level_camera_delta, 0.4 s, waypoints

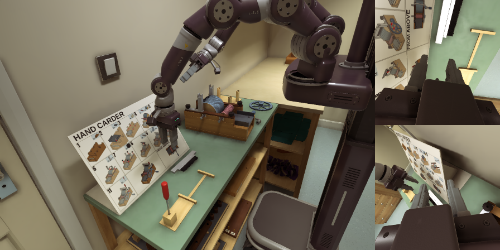R -32 277 938, -70 52 -49, -28 43 86, 36. L -99 434 664, 0 100 1, 82 0 -57, 36. Base. Camera 581, -3 48 87, 100 7 0

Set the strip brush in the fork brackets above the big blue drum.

R562514445474443475500 L498585493499501501500 B500500500
